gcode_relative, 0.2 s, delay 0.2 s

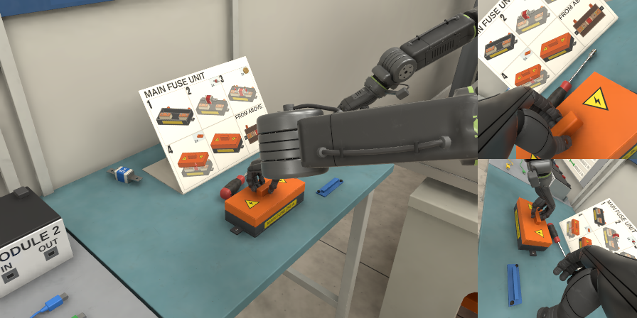R 383 -305 161, 0 0 -100, 87 50 0, 48, tips 12 9 104, 18 70 105, 3 70 105, -11 70 102, -23 72 92. L 526 -79 72, 1 -2 -100, -95 32 -1, 13, tips 13 -25 104, 17 -51 105, 4 -51 105, -10 -50 102, -24 -47 92. Base. Camera 201 678 648, 40 -76 -51, -89 -46 -1

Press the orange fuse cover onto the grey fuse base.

T1 G91 G1 X0.0 Y0.0 Z0.0 A0.0 B0.0 C0.0 S48.4
T2 G91 G1 X0.1 Y0.0 Z-2.1 A0.0 B0.0 C0.0 S0.3
